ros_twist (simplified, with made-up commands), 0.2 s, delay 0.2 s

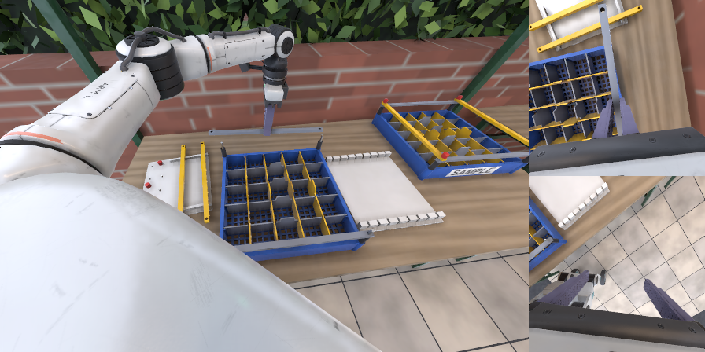R 350 -370 295, 0 1 -100, -8 -100 -1, 128. L 587 324 172, -7 8 -99, 81 58 -1, 15. Base. Head 33 50. Camera 135 41 550, 54 35 -77, 54 -84 0

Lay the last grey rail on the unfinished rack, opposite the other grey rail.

right_twist: {linear: {x: 0.000, y: 0.000, z: 0.000}, angular: {x: 0.00, y: 0.00, z: 0.00}}
right_gripper: {position: 0.128}
left_twist: {linear: {x: 0.018, y: -0.013, z: -0.045}, angular: {x: 0.01, y: 0.00, z: 0.06}}
left_gripper: {position: 0.000}
cmd_vel: {linear: {x: 0.000, y: 0.000}, angular: {z: 0.00}}
head: {pan: 0.00, tilt: 0.00}
